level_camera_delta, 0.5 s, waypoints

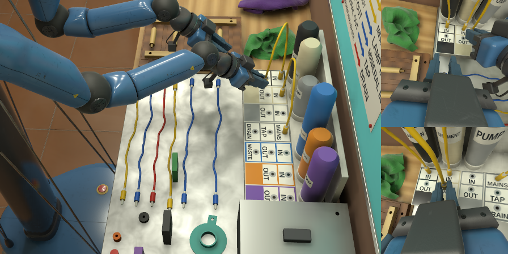R 187 1014 941, 74 65 18, 24 0 -97, 11. L 86 981 1031, 75 65 -9, -12 0 -99, 24. Base. Camera 1111, -1 79 61, 100 2 0

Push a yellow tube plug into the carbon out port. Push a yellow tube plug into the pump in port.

R511514498500500500489 L500500500 B500500500
